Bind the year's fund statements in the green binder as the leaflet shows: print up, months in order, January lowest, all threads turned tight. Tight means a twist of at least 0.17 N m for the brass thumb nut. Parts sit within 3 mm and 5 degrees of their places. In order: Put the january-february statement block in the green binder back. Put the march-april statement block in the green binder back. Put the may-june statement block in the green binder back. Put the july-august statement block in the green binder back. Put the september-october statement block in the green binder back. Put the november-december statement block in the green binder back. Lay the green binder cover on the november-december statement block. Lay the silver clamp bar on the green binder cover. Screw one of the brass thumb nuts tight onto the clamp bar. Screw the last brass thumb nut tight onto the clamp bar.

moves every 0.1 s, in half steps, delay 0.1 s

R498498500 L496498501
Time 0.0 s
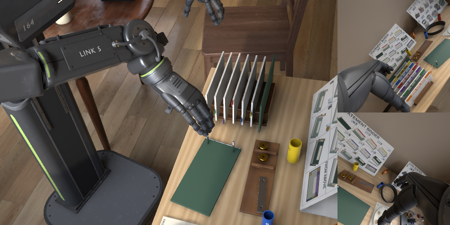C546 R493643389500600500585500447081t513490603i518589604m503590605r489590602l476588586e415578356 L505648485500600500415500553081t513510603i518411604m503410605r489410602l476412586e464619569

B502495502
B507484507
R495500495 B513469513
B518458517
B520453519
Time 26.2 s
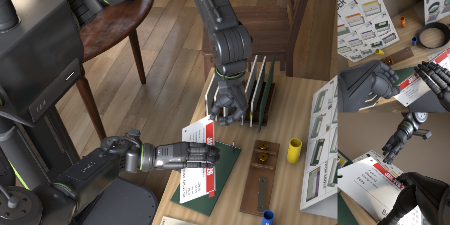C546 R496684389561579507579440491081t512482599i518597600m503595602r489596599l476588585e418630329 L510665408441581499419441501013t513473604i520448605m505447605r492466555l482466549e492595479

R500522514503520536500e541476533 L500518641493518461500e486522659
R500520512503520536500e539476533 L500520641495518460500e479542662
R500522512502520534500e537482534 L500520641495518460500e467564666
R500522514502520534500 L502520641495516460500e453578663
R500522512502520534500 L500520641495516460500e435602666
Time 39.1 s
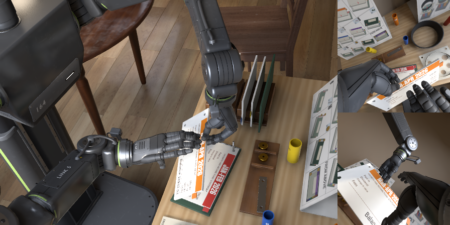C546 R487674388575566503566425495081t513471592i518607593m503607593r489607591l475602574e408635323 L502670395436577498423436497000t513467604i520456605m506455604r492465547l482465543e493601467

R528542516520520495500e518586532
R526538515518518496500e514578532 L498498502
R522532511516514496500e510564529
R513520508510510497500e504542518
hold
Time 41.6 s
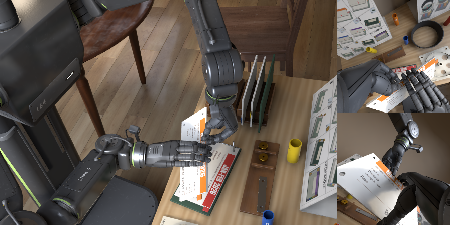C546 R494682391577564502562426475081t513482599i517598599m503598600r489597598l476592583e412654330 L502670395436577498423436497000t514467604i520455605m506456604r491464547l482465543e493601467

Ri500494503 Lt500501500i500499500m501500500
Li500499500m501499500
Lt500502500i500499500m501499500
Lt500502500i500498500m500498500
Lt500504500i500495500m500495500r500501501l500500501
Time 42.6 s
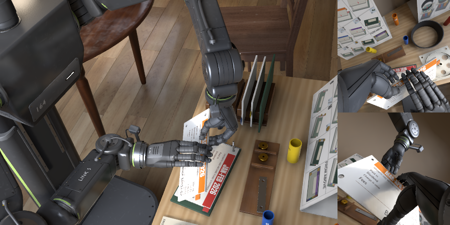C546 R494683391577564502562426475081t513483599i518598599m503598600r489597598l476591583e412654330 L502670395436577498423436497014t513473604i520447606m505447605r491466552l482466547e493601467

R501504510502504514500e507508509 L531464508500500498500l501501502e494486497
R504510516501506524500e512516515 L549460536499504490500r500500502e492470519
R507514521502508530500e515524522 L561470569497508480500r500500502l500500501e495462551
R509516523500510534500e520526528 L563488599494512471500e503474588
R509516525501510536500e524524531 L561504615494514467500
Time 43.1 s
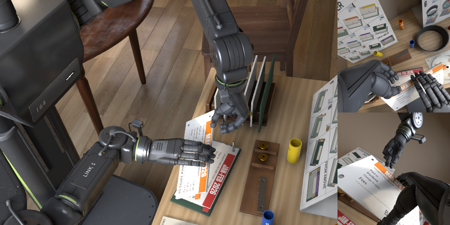C546 R495685393568573500570435472081t513483599i518598599m503598600r489597598l476591583e413656332 L511664401441580498420441499014t513473604i520447606m505447605r491466555l482468549e492597470

R510516527500508534500t501507503m500497501e515546538 L553512616493516465500
R510512531502506532500e481618573 L547516611496516466500e500508609
R510508531502506530500e440698643 L544516607496516466500e501528615
R509510521502510532500i500496502m500499501e413730733 L547518611495516464500e498548625
R507520507500514534500e415694797 L550520619495516462500e491558632
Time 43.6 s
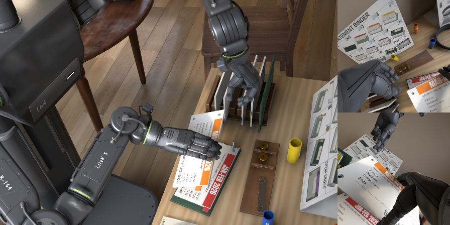C546 R497687400549587498583453469081t514481599i518597600m503597600r489597599l476591583e413673344 L523667424462592500408462511014t513473604i520447606m505447605r491466555l482468550e492596494

R501532496500516534500e436618787 L553520626495516460500e479570636
R497532494499512526500t499511504i499494503m500496502l500498502e464552706 L542518605496512466500e476560610
R495522495498508516500e484516611 L527512565497508478500
L509504525
hold
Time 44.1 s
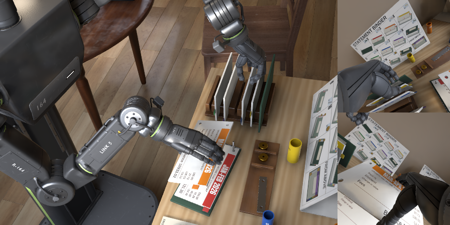C546 R497692400531595496588470462081t513482600i517597600m503597602r489597598l476589585e402698391 L532671445483599499404484521013t513473604i520447606m505447605r491466555l482468550e489607518

hold
hold
hold
hold
Rt499510503i500495502r501497501
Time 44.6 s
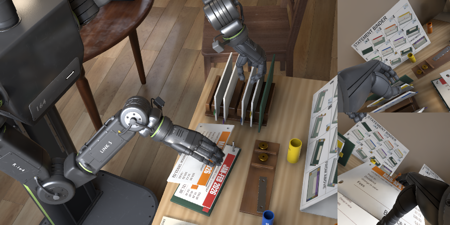C546 R497692400530595495588470462081t513482600i517597600m503597602r489597598l476589585e402698392 L533671445484599499403484521013t513473604i520447606m505447605r491466555l482468550e488608519

hold
hold
hold
R498496498504492499500e502500482 L501500508499500496500
R498496498510482501500e505498457 L504502518499502494500e494518519
R498494496516472502500e508492424 L512504533499504490500e488530534
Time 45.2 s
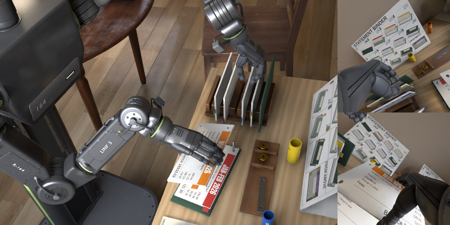C546 R497692400531595496588470463081t513483600i517597600m503597602r490597598l476589585e402698392 L533671445484599499403485521013t513473604i520447606m505447605r491466555l482468550e488608519

R497494494521464503500e511484400 L518506544498506486500
R497494492523458505500e511476386 L523508555498508482500
R499494494525458507500e511468386 L524510563497508480500
R500500498523470509500e515470413 L527510567497508478500
R503510506520486514500e517476447 L527512569497508478500
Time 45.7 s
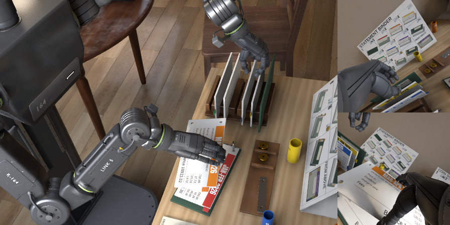C546 R497692400527595515595476482081t513483600i517597600m503597602r490597598l476589585e403695373 L537673454494600498403494525013t513473604i520447606m505447605r491466555l482468550e484614528

R504518512512510517500t498509503m502496501r499496501e525480475 L527512569497510476500
R507522519504528518500e540464465 L527514569497510478500
R508522527498538516500e576402403 L525524565497508478500e461540543
R507526525494544515500i500496501r500498501e612332367 L522534558498506482500
R505542509492544515500e614316386 L515546540498504486500
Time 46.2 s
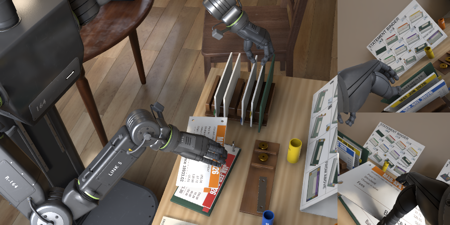C546 R498695404518596522596488475081t512483600i517597600m504597602r489597598l476589585e410687362 L544676468509600496406510531013t513473604i520447606m505447605r491466555l482468550e476621539

R503554494492540515500e597342437 L509550523
R500554488495528511500t500510503i500496502m500496500r500496502e564396478 L501546510
R499546492e537438493 L496538502
R497530494e518468498 L496522499
hold
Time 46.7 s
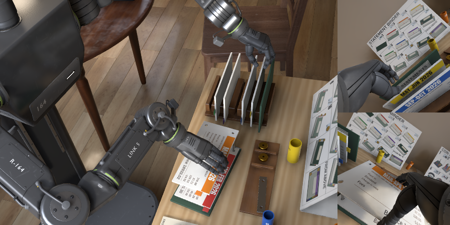C546 R500705406514598514588494453081t513483600i518598600m504597601r489597598l476589585e428660348 L546686474515599495407516533013t513473604i520447606m505447605r491466555l482468550e474625542

Rt500509503i500495502m500496501r500495502
R496500501
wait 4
R498498498
Rt498509503r501495502 L498498498
hold
hold
hold
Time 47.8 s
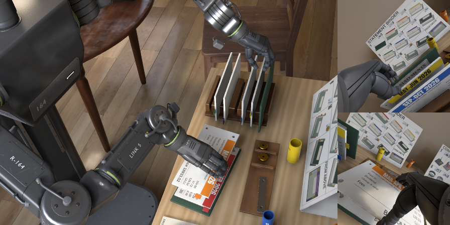C546 R499707405514598514588494453081t513483600i518597600m503597601r489597599l476589585e429658348 L546687473515599495407516533013t513473604i520447606m505447605r491466555l482468550e474625541

hold
R496498499
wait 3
R500506500494500503500 L498514500
R500514500491498505500e516488512 L498530502500502500500
R500518500491498505500e520484514 L496536502
R500518500e515484508 L492532503
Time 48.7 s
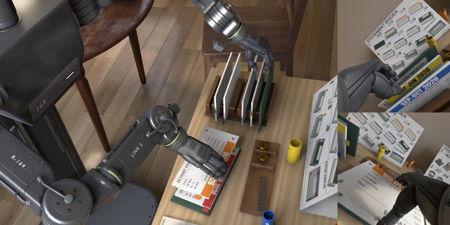C546 R499708405512599511588495454081t513483600i518597600m503597601r489597599l476589585e429658349 L546690473515599495407516533013t513473604i520447606m505447605r491466555l482468550e475625541

R498520498496500501500e509492507 L490526501
R498518498 L490520501
R498512498 L492520501m500501501e504508498
Le506508497
L498518500
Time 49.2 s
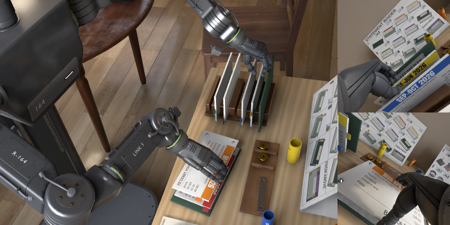C546 R499712405511599509589494454081t513483600i518597600m503597601r489597599l476589585e431656350 L545693474516598494407517534014t513473604i520447606m505446605r491466555l482468550e475626541

hold
R500500500 Lm501504500
hold
Lm501505500
hold
R502500500 Lm500505500
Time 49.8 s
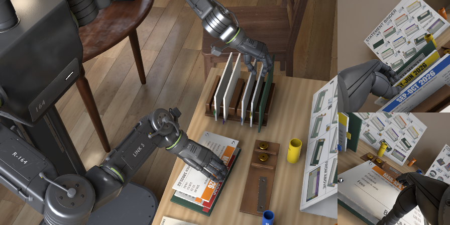C546 R499712405511599509589494454081t513483600i518597600m503597601r489597599l476589585e431657350 L545693474517598494408518534014t513473604i520447606m505446605r491466555l482468550e475627541

Lm500505500
hold
hold
hold
L496510501m500502500
L496500501
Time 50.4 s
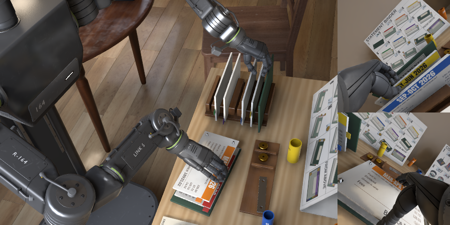C546 R499712405511599509589494454081t513483600i518597600m503597601r489597599l476589585e431657350 L546693474517598494408518533013t513473604i520447606m505449605r491466555l482468550e475627541

L496490501
L496484501m500501500
L496488499
L496496499m500498500
L494508499
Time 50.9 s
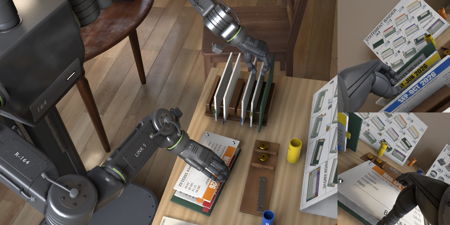C546 R500713405511599509589494454081t513483600i518597600m504597601r490597599l476589585e431657350 L546691474515599495407516534012t513474604i520447606m505450605r491466555l482468550e474627541

L494516501m500498500
L492518501
L492518501
hold
L494506501
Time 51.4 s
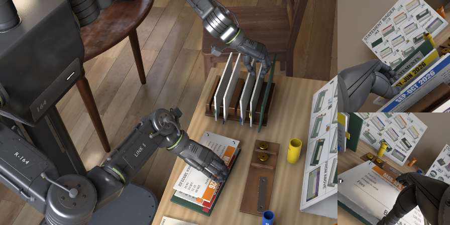C546 R500713405511599509589494454081t513483600i518597600m503597601r490597599l476589585e431657350 L545694474515599495407516534013t513473604i520447606m505448605r491466555l482468550e474627541

Rt498509503m500495502r500494502 Lt500502501
L496502501t500503501
Lt500504502
Lt500505501
R498500500 Lt500497501i500506500m500505500
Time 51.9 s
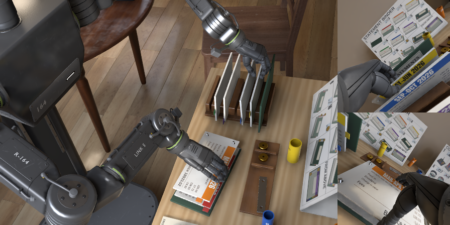C546 R500713405511599509589494454081t513482600i518597600m503596602r489596599l476589585e431657350 L544695474515599495407515534011t513471604i520447606m505448605r491466555l482468550e474627541

R498504500 Lt500496500
R496512501502500502500 Lt500495500i500507500m500506500
R496518501 Lt500495499i500502499m500501499
R496524501 Lt500497499i499504499m500503499
R496526501500500500500 Lt502485494i498510496m499509496r500500499l500499499
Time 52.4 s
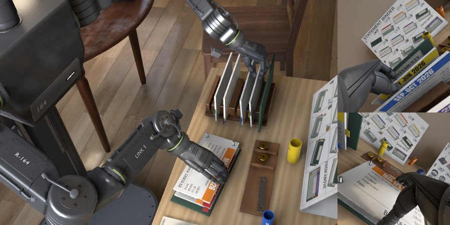C546 R500715405510599509589495454081t513482600i518597600m503596602r489596599l476589585e431658350 L544695474515599495407515534003t513467605i521452606m505451606r491466555l482468550e474627541

R498524500 Lt503474486i496517493m499515492r500500497l501500498
R498518498 Lt504469482i495519491m499517490l501500498
R498512498 Lt504470482r500500498l501500498
Li496519491m498517490r500500498l500500498
Lr500500498l500500498
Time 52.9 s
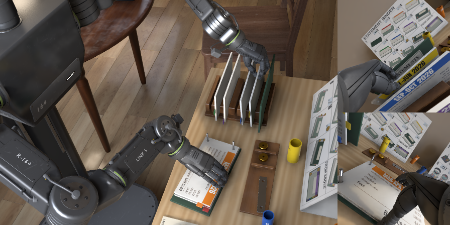C546 R500719405510599509589495454081t513482600i518597600m503596602r489596599l476589585e430660351 L545695474515599495407516534000t513464604i522453606m504453605r492466552l483467547e474627541

Lr500500498l500500498
hold
Rt499509503m500496501r500495502 Lr500500498l500499498
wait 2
R496498501 Lr500499499l500499499
hold
R496496501
R496496499
Lr500499499
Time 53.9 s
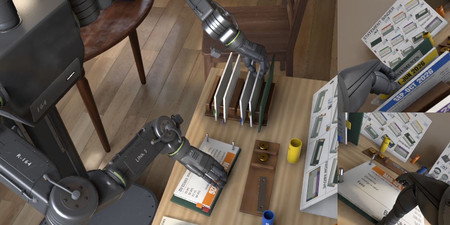C546 R500719405510599509589495454081t513482600i517597600m503597602r489596599l476589585e430661351 L544695474515599495407516534000t512464604i519453606m505453605r492465548l482465543e474627541

hold
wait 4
Rt500505502i500498501m500498500r500497501
Rt501500500i500500501m500500501r500500501
Rt500499499i500501499m500501499r500501499l500501499
Rt498498499i500501499m500501499r500501499l500502499
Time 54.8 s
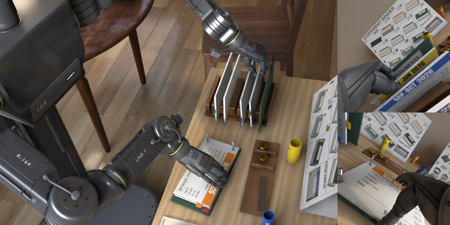C546 R499719405510599509589495454081t514482599i517598600m503597602r489597599l476589585e430661351 L544695474515599495407516534000t512464604i519453606m505453605r492464547l482465543e474627541

Rt498498499i500502498m500502498r500502498
Rt500497498i500503497m500503498r500503498l500502498
Rt501493495i500511491m500508494r500507495l499511491
Rt499493495i500511491m500508493r501507494l498514488
Rt500496496i500509493r501507495
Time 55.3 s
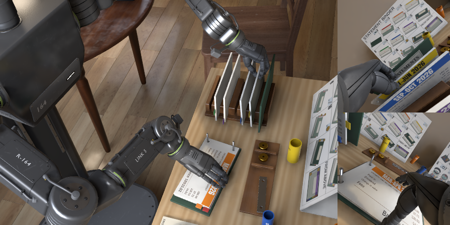C546 R499719405510599509589495454081t513477597i517601599m503602599r489601596l477592583e430661351 L544695474515599495407516534000t512464604i519453606m505453605r492464547l482465543e474627541

Rt500498498i500502498
Rt500499499
Rt500499499
hold
Rl500501499
L498482500
L498458500t503471483
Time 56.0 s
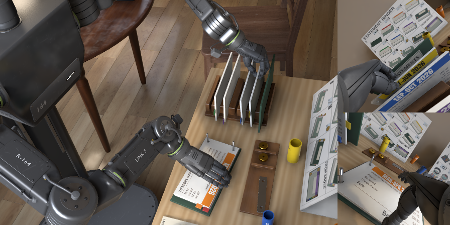C546 R499719405510599509589495454081t513472592i517607593m503608593r490608591l475603573e430661351 L544695474515599495407516534000t512464604i519453606m505453605r492464547l482465543e474627541

R498484500 L498420500
R498460500e507476495 L496388499
R493428495497498494500e510452481 L496366499
R486404486494492485500e501438464 L496356497
R477396479491486475500e487442449 L485372476501498506500
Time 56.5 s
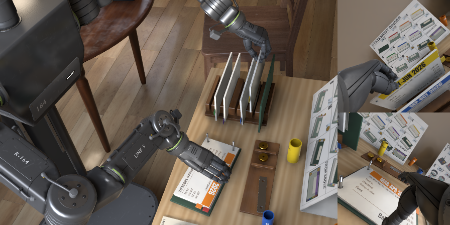C546 R499712405512599509589493454081t513472592i517607593m503608593r490608591l475603572e431657350 L544677474515599495407516533000t512464604i519453606m505453605r492464547l482465543e471625544

R472406469488480467500e472452441 L468402442502492516500
R467418466485478462500 L452442407506488528500
R467428464485476460500 L443476384506486533500
R467432464485476460500 L437498375507484537500
R465434466485476460500 L435508371507484537500
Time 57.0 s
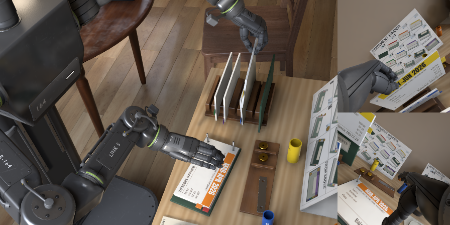C546 R495694399535594503589468469081t513472592i517607593m503608593r490608591l475603572e425648339 L537662460500600497404501528000t512464604i519453606m505453605r492464547l482465543e478618537

R465434466482476458500e442474445 L433512372507482539500e569450378
R465432464482476458500 L431512370507484539500e558438370
R465434464482476458500 L431512372507482539500e545432363
R465434462484476458500 L433512372507482539500e534436354
R467438466485476462500 L433512374505482540500e525452354
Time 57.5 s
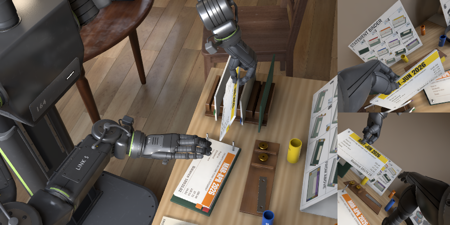C546 R489680391560580500579440489081t513472592i517607593m503608593r490608591l475603572e414643328 L523665433473596501405473515000t512464604i519453606m505453605r492464547l482465543e491607513

R472444469487478465500 L433512372505482538500e515462353
R479458479489484475500 L435514373505484538500e510484356
L435514373505484538500e501494355
R493490495 L438514381505484536500e495506366
L444512394504486532500e491514380
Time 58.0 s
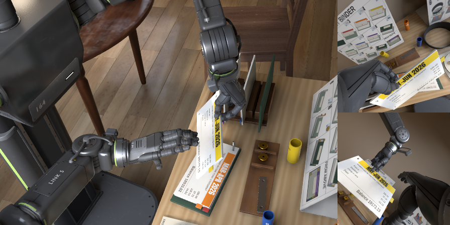C546 R485671386574567503567426503081t513472592i517607593m503608593r490608591l475603572e401640321 L509668407447585500415447502000t512464604i519453606m505453605r492464547l482465543e495600483

L458508423503490524500e491518414
L474504457500494514500
hold
L496500499
hold
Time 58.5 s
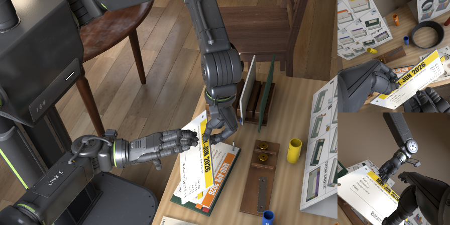C546 R485670386574567503567426503081t513472592i517607593m503608593r490608591l475603572e401639320 L502669394437577498423437496000t512464604i519453606m505453605r492464547l482465543e493602467

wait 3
R500500502
R501500504500500498500 L501500504
hold
hold
L499498504
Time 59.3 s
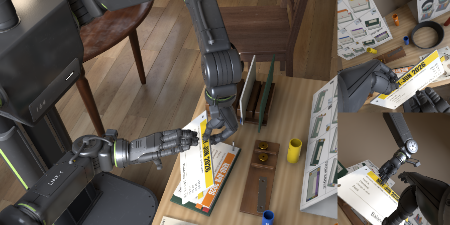C546 R485671386574567503567426503081t513472592i517607593m503608593r490608591l475603572e401640320 L502669395437577498423437497000t512464604i519453606m505453605r492464547l482465543e493602467

hold
hold
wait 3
R510510503502500502500
R525522505502502502500
R535534508504502501500
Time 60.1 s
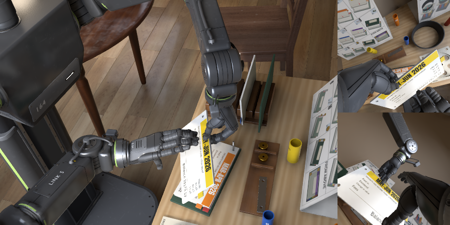C546 R486671386575567503567425503081t513472592i517607593m503608593r490608591l475603572e401640321 L502669395437577498423437497000t512464604i519453606m505453605r492464547l482465543e493602467

R539538507504504501500
R539538507504504501500
R537534505
R525524505
R513512504
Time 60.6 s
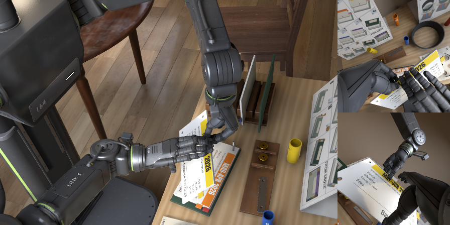C546 R494678387574568503568426499081t513472592i517607593m503608593r490608591l475603572e407645324 L503669395437577498423437497000t512464604i519453606m505453605r492464547l482465543e493602467

hold
hold
hold
Rt500505504i500493505m500495504r500493504l502495505
Rt500510507m500489508l502491509
Rt500510507i500493505r500494504l501496504
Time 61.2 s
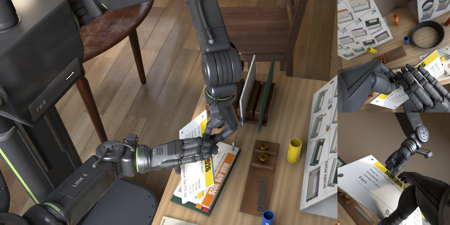C546 R496680388574568503568426499081t513473593i517605594m503606594r490606592l475602574e408646325 L502669395437577498423437497000t512464604i519453606m505453605r492464547l482465543e493602467

Rt500502503i500494504m500495504r500496503l500496504
Rt500496497i500498501m500501499r500494505l500496503
Rt500499498i500497501m500501499
Rt500502500i500497501m500500499
Rt500505502i500496501m500499500
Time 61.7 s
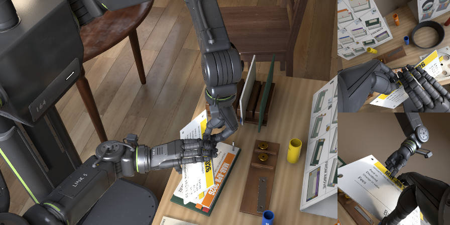C546 R496680388574567503568426499081t513476596i517598599m503599600r490597599l477593582e408646325 L502669395437577498423437497000t512464604i519453606m505453605r492464547l482465543e493602467

Rr500499500
Rt500507503i500493503m500495502r500495502l500497503
Rt500505502
Ri500492504
Rt498505502l500498501 Lt503477489i498515494m499513494
